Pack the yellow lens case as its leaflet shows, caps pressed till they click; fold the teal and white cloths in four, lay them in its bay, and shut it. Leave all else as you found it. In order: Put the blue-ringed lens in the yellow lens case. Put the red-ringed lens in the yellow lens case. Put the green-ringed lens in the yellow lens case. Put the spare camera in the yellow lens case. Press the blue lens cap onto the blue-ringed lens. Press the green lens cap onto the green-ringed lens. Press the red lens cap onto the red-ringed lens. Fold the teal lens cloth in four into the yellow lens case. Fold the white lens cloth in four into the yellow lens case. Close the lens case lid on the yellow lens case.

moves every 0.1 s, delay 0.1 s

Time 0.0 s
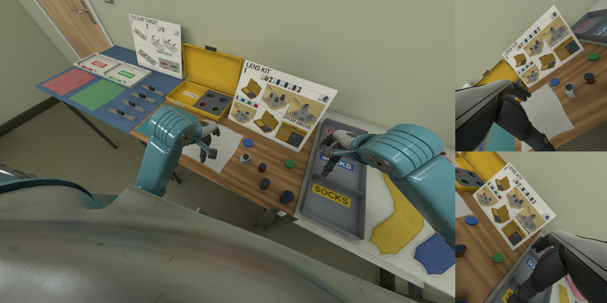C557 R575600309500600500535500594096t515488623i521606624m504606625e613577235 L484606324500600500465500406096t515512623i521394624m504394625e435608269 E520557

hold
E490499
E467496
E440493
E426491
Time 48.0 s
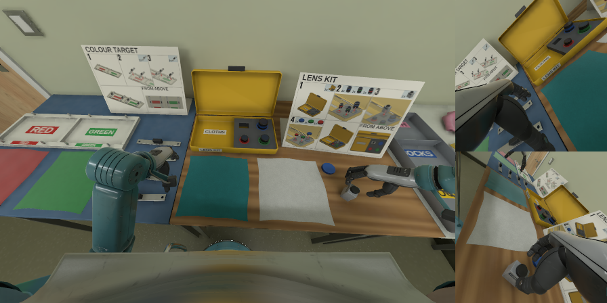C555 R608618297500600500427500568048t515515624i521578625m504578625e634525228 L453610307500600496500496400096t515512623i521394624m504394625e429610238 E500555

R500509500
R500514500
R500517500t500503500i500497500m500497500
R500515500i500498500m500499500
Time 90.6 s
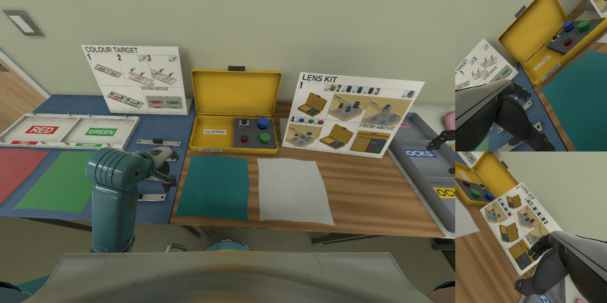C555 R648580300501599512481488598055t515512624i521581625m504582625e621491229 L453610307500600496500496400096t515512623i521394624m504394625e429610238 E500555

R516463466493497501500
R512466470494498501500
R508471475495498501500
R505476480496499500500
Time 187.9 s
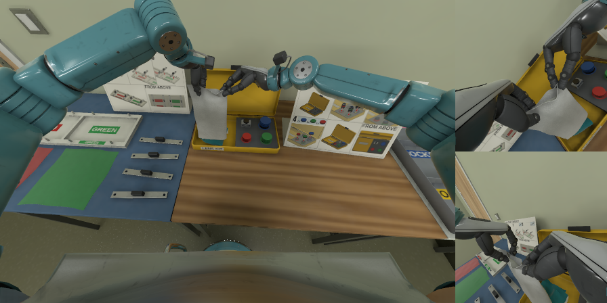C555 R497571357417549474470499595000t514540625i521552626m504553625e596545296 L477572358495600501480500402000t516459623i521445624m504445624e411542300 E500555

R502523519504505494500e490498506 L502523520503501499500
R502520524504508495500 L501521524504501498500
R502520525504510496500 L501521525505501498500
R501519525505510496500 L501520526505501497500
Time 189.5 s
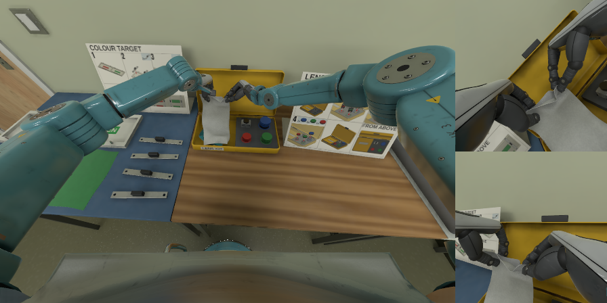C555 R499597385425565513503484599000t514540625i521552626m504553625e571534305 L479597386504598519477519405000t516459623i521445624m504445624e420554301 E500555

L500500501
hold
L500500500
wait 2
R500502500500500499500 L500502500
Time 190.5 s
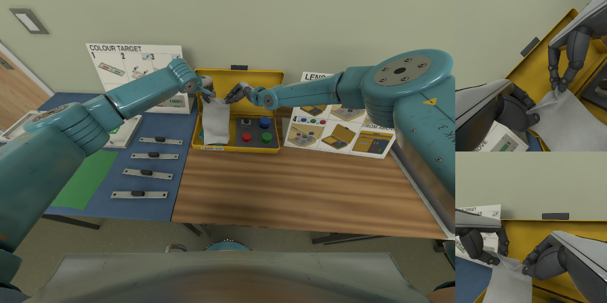C555 R499601385427568512502484599000t514540625i521552626m504552625e570538305 L479601387505598517477518404000t516459623i521445624m504445624e422557301 E500555

R501526490497496493500e504517498 L502525491495500500500
R500522483494492494500e512522496 L501522483493501500500
R499516478491489495500e519530492 L500516477491501501500
R500514476491489495500e518528491 L499514475490501501500
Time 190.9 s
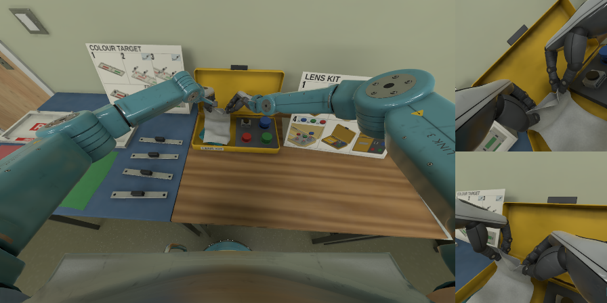C555 R500611380433575501492491599000t514540625i521552626m504553625e574547303 L480610381505599509477510403000t516459623i521445624m504445624e421560299 E500555

R500514476492490495500e510518494 L499515475490502501500
R498517476493492495500e505508497 L498518476491502500500
R498518477495494495500e502502499 L498520477492501499500
R498519479497495495500e500501500 L498520479493501499500
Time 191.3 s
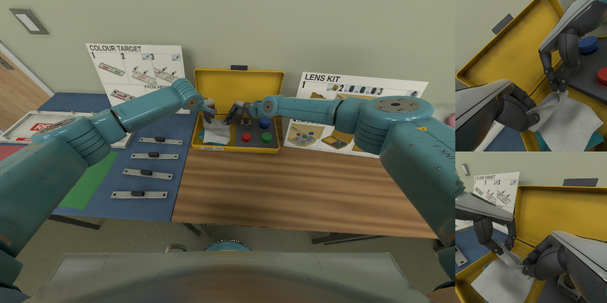C555 R499618369440579484479503598000t514540625i521552626m504553625e577552302 L479617370504600496474497403000t516459623i521445624m504445624e418563297 E500555

R498518482497495495500e499501500 L498517482495501499500
R498514486497496497500e498501501 L499514486496501499500
R499509491498498498500e499500500 L499510491497501499500
R500504495 L499504495
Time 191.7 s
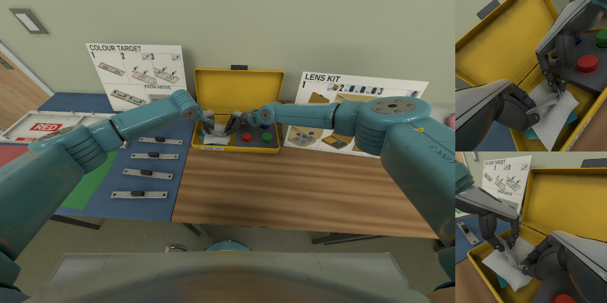C555 R499624362446581478473508596000t514540625i521552626m504553625e577552302 L479624363506599489473491404000t516459623i521445624m504445624e416565295 E500555

R500502498500499499500 L500502498
hold
hold
hold
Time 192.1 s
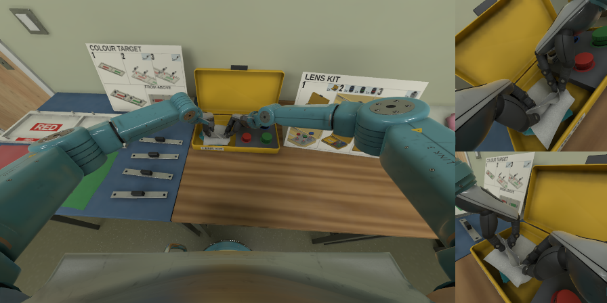C555 R499625361447582477472509596000t514540625i521552626m504552625e577553302 L479625362506599488473490404000t516459623i521445624m504445624e415566295 E500555

hold
Rt502507498i500495498m500500499 Lt500499500i499501499m500499500
Rt502498499i500504500m500506500 Lt500506501i500495500m500495501
Rt501490500i500512500m500511500 Lt499511502i500491501m500491501
Rt501488500i500516501m500511501 Lt499511501i500491501m500492501
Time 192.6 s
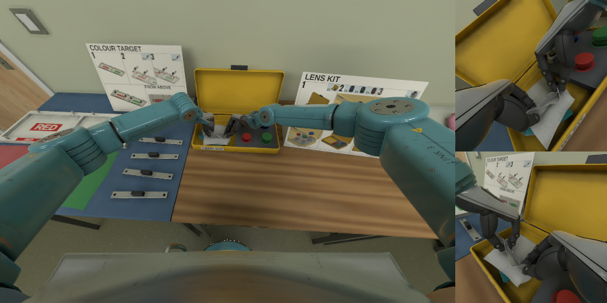C555 R499625361447582477472509596001t514539624i521554626m504556625e577553302 L479625362506599488473490404005t516462623i521443624m504442625e415566295 E500555

Ri500510499m500507500 Li500494501
Ri500503499 Lm500498500
hold
hold
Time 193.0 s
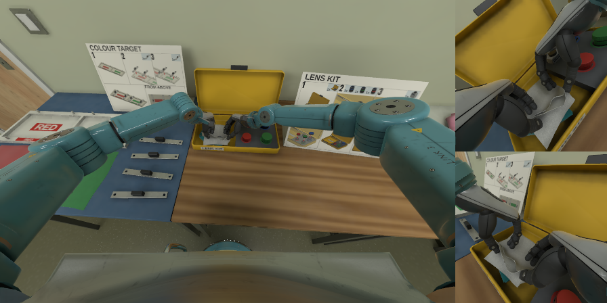C555 R499625361447582477472509596022t515528624i521565625m504565625e577553302 L479625362506599488473490404021t515471624i521435625m504435625e415566295 E500555

R500499497 L500499497
R500499493 L499499493
R499498490 L499499490
R499498488 L499498488e492497498
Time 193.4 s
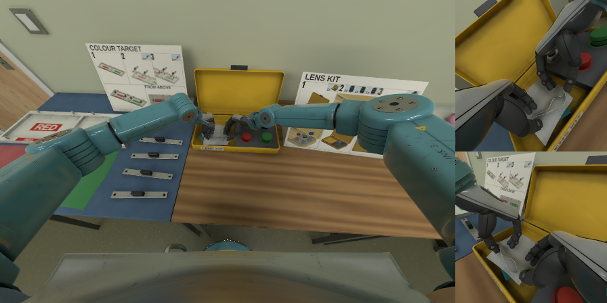C555 R499625358447582477472509596022t515528624i521565625m504565625e578550302 L478625360506599488473490404021t515471624i521435625m504435625e414566295 E500555

R499497488 L499497487
R499495487 L499494487
R499491486e498473504 L499492486
R499487484e507480500 L499487486
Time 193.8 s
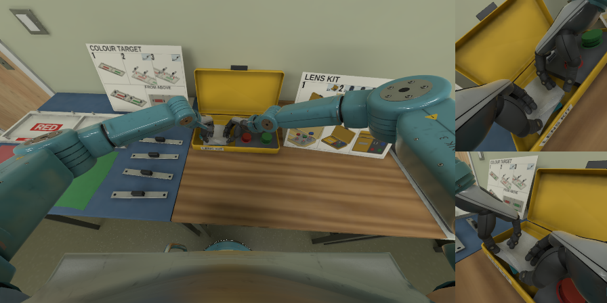C555 R498623353447582478472508596022t515528624i521565625m504565625e577541304 L478622354506599488473490404021t515471624i521435625m504435625e409565293 E500555

R499480483499500500500 L499480485
R499473484 L500473485
R499473488 L500473488
R499476492 L500476493
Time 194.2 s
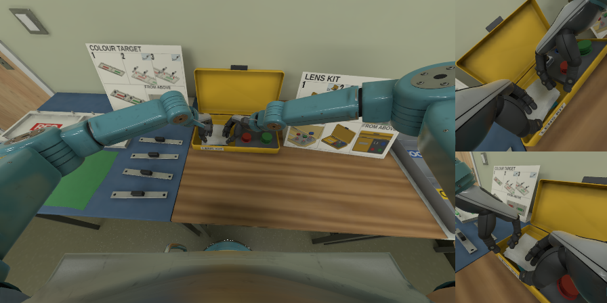C555 R498613347447582477472509596022t515528624i521565625m504565625e585537302 L478612348506599488473490404021t515471624i521435625m504435625e405562293 E500555

R500484496 L499485497
R500494498
L500499499
hold
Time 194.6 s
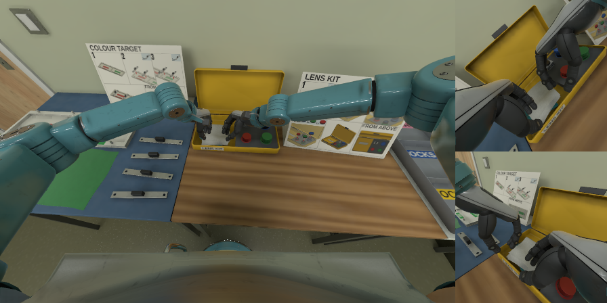C555 R498609346447581477472509596022t515528624i521565625m504565625e586534301 L478609347506599488473490404021t515471624i521435625m504435625e404560293 E500555

Rt500499500i500501500m500502500
R500498502501500499500t500498500i500502500 L498500497
R500495505502501496500 L495499493501500501500
R501490511504503492500 L490498486502500501500
R501486516506504488500 L485497479503500501500
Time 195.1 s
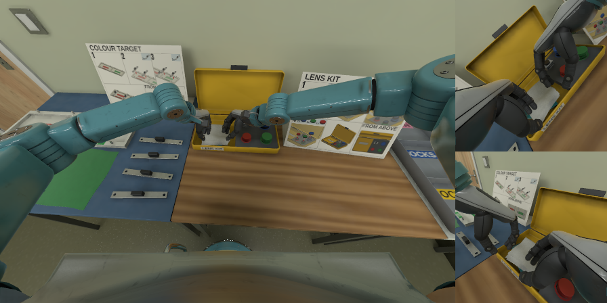C555 R498607347450584479474508596026t515526624i521567625m504567625e585532301 L476608345505599489473491404021t515471624i521435625m504435625e401560291 E500555

R502480523509505483500e479476505 L482497474503500502500
R502475528511506479500 L481497473503500502500
R503471532512507477500 L481497473503500502500e477494484
R504469535513508478500 L481496473503500502500
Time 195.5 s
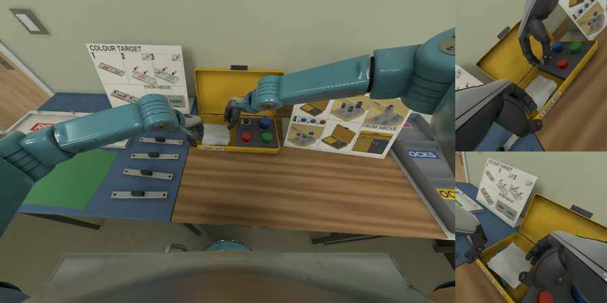C555 R500599359472596495483500598026t515526624i521567625m504567625e574522303 L469607334503600494473495404021t515471624i521435625m504435625e391559284 E500555

R505467537514508481500e473492503 L482496474503500501500
R506466538514507486500e481501503 L482497474503500501500
R507467539514506492500e487503502 L486498479502500502500
R508467540514504497500e490499501 L491498486
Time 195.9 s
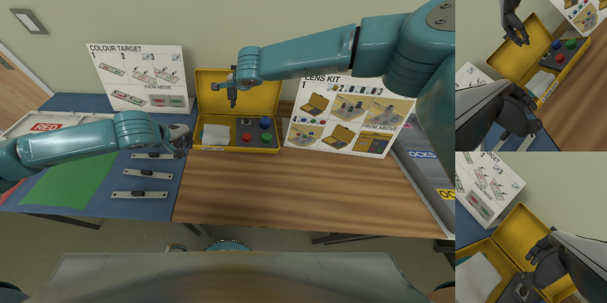C555 R503585375497599515492484598026t515526624i521567625m504567625e565519304 L461605323501600499473500404021t515471624i521435625m504435625e383557276 E500555

R509470541514505499500e488499501 L495499493
R509473543514506500500e484503502 L497500497500500500500
R508478542513506500500e482508502
R507484539513506500500e480512501
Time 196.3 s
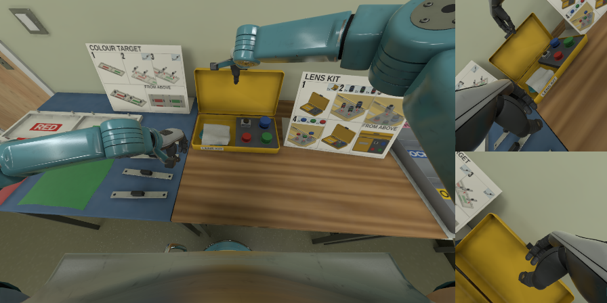C555 R507572394500594534499466594026t515526624i521567625m504567625e559520305 L459605320500600500473500404021t515471624i521435625m504435625e381557275 E500555

R505495532511505500500e478515501
R504506525507503500500
R502514517504501500500
R501519510e490523502
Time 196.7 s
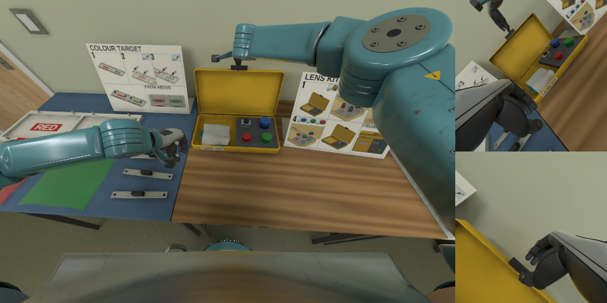C555 R510571407503589546505454589026t515526624i521567625m504567625e551528305 L459605321500600500473500404021t515471624i521435625m504435625e381557275 E500555

R500518506e494522501
R500515504
R500509503
R500504501
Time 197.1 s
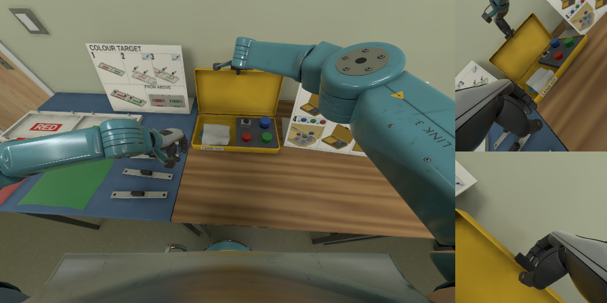C555 R510578409503589546504454588026t515526624i521567625m504567625e548534305 L459605321500600500473500404021t515471624i521435625m504435625e381557275 E500555

hold
R500501500500501500500
R501500500
hold
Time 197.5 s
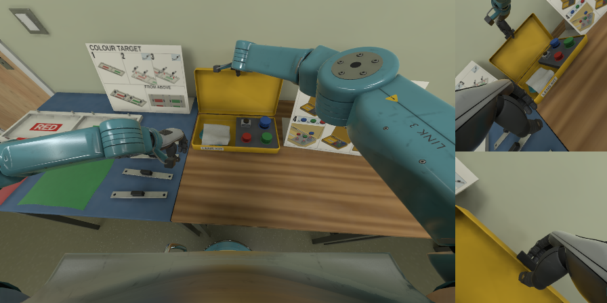C555 R510578409503588547505453588026t515526624i521567625m504567625e548535305 L459605321500600500473500404021t515471624i521435625m504435625e381557275 E500555

hold
R499498494
R499496487
R499494481
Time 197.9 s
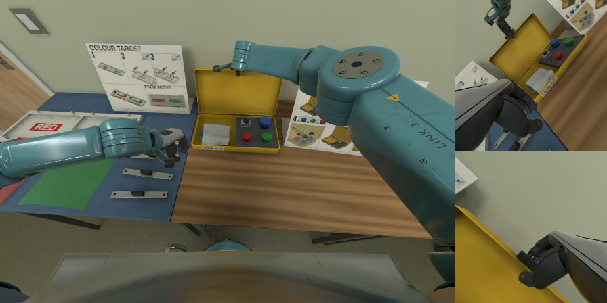C555 R510578407503588547505453588026t515526624i521568625m504567625e552532306 L459605321500600500473500404021t515471624i521435625m504435625e381557275 E500555

R499494476 L500500499
R499494470
R498495466
R498498465
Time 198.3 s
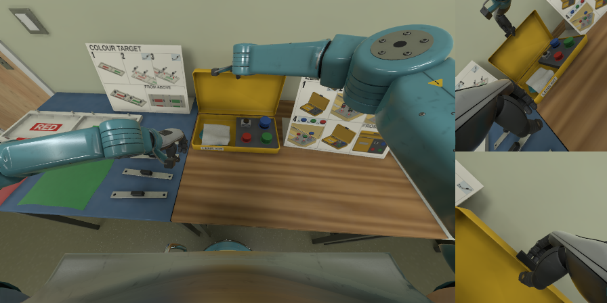C555 R509575396503588547505453588027t515526624i521568625m504568625e562526305 L459605320500600500473500404021t515471624i521435625m504435625e381557275 E500555

R498500465e517488497
R498503465500500500500e514490497
R497505465501500500500e510494498
R498509465503500500500e508500499
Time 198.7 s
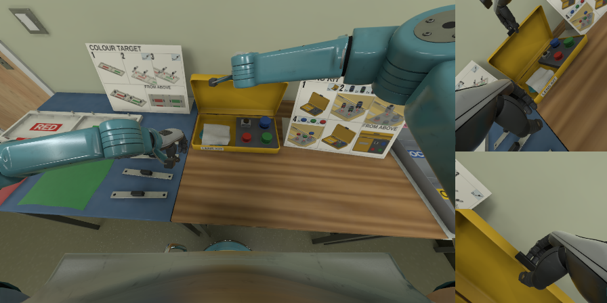C555 R508575382503588548505452588027t515526624i521568625m504567625e569523304 L459605320500600500473500404021t515471624i521435625m504435625e381557275 E500555

R498511466505500499500t500497500i500503500m500503500e505504500
R499512470508500499500t500496500i500504500m500504500e501507501
R501514473511500499500t500498500i500502500m500502500e498511502
R500516474513500499500t500494500i500506500m500506500e496514502
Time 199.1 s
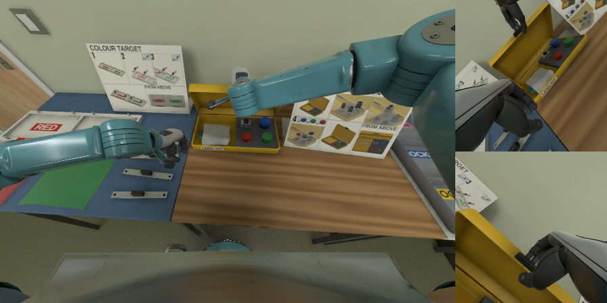C555 R508580368503582557505443582032t515523624i521571625m504571625e570525305 L459605320500600500473500404021t515471624i521435625m504435625e381557275 E500555

R499518474513500499500t500497500i500502500m500502500e494525503
R498520476512500499500t500493500i500507500m500507500e497536502
R498524478510500499500t500498500i500502500m500502500e500543500
R499525481507500500500t501494500i500506500m500507500e501543497
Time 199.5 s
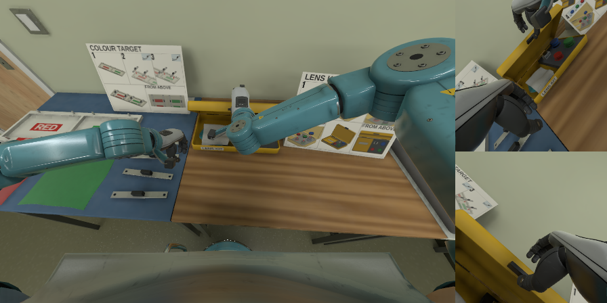C555 R507586359504572569504431572041t515519624i521575625m504575625e569534306 L459605320500600500473500404021t515471624i521435625m504435625e381557275 E500555

R499528482504500500500t501492500i500507500m500507500e500539495
R499530485t501491500e500537493
R499532487t500494500e499535492
R500532489e500535491
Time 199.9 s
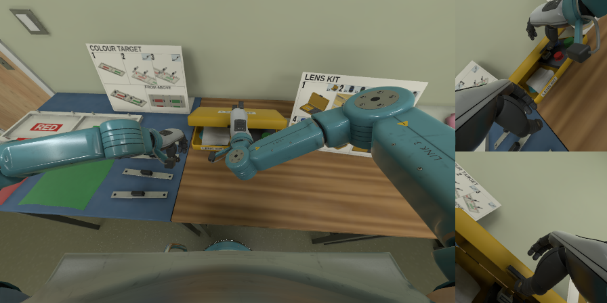C555 R507599351504567574504426567060t515508624i521583625m504583625e569555303 L459605321500600500473500404021t515471624i521435625m504435625e381557275 E500555

R499530491e500531490
R500527494t500502500e500527489
R500525495t500503500e500524489
R500522497t500504500e499520491
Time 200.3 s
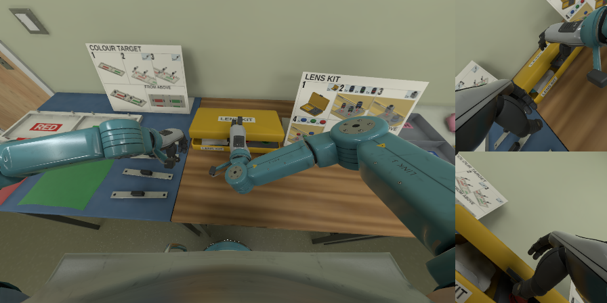C555 R507611347504567574504426567063t515506624i521583625m504583625e569567298 L459605321500600500473500404021t515471624i521435625m504435625e381557275 E500555

R500519498t500504500e500517492
R500514499t500505500e500515492
R500512500t500505500e501512493
R500510500t500505500
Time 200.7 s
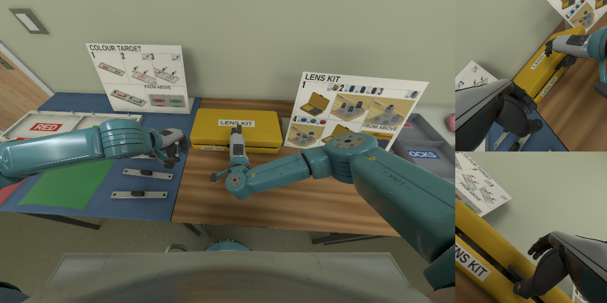C555 R507619346504567574504426567061t515508624i521583625m504583625e569573295 L459605320500600500473500404021t515471624i521435625m504435625e381557275 E500555

R500509500t500506500
R500506501
R500505501
R500503500t500501500
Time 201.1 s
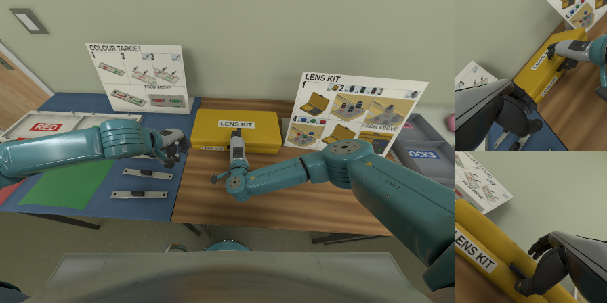C555 R507622347504567574504426567056t515512624i521583625m504583625e569575294 L459605320500600500473500404021t515471624i521435625m504435625e381557275 E500555

Rt500498500
hold
hold
R500499495
R500498488t500499500
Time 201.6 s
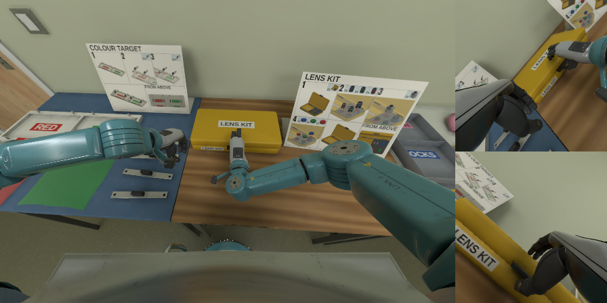C555 R507623346504567574504426567057t515511624i521583625m504583625e569575294 L459605320500600500473500404021t515471624i521435625m504435625e381557275 E500555

R499495479499500500500
R499488474497500500500
R502472480492501500500e511485507
R506456491486501501500e518472512
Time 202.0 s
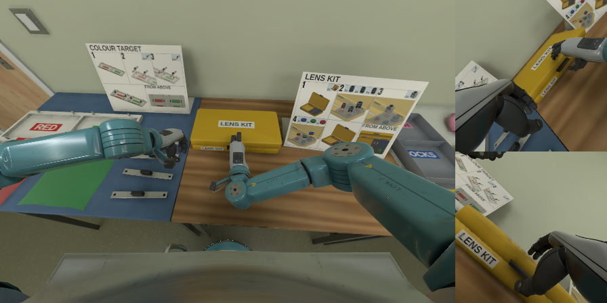C555 R506619337504570572504428570058t515511624i521583625m504583625e572574294 L459605320500600500473500404021t515471624i521435625m504435625e381557275 E500555

R508447500482500501500e522465513
R508446503482500501500e521465511
R507452503485500501500e515470508
R505460502487500500500e511476506
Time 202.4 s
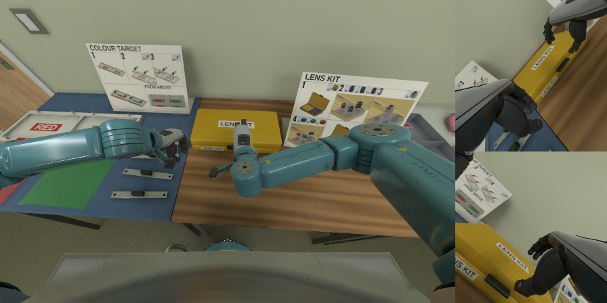C555 R510598336503585553505447585058t515510624i521583625m504583625e580560299 L459605320500600500473500404021t515471624i521435625m504435625e381557275 E500555

R504473502491500500500e506483504
R502483502495500500500
R501492501
R500498500499500500500
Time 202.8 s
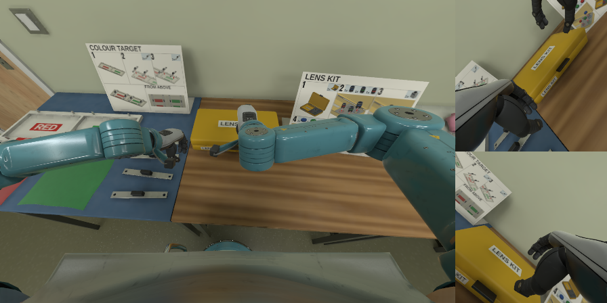C555 R511587336503590543505457590058t515510624i521583625m504583625e582555300 L459605320500600500473500404021t515471624i521435625m504435625e381557275 E500555

hold
hold
hold
hold
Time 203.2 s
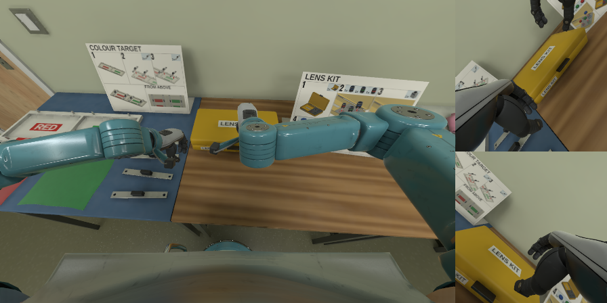C555 R511587336503591542505458591058t515510624i521583625m504583625e582555300 L459605320500600500473500404021t515471624i521435625m504435625e381557275 E500555

hold
hold
hold
hold
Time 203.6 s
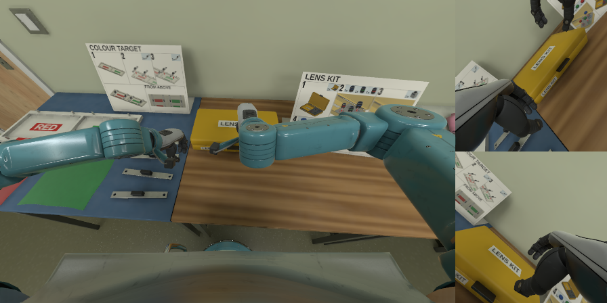C555 R511587336503591542505458591058t515510624i521583625m504583625e582555300 L459605320500600500473500404021t515471624i521435625m504435625e381557275 E500555

done
